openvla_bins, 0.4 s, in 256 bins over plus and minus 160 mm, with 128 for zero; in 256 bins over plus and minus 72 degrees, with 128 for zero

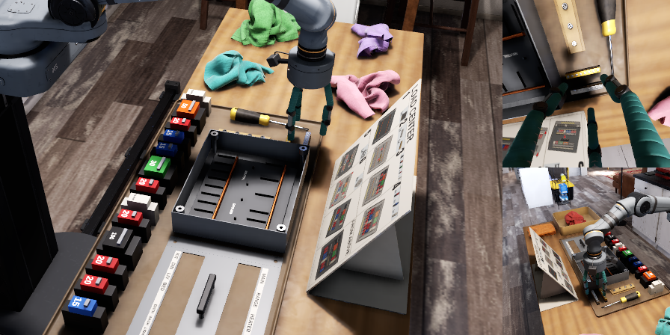R 126 -96 1549, -3 76 65, -29 -63 73, 78. Base. Camera 1837, 3 -76 -65

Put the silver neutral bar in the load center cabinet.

129 129 130 128 128 128 155 128 128 128
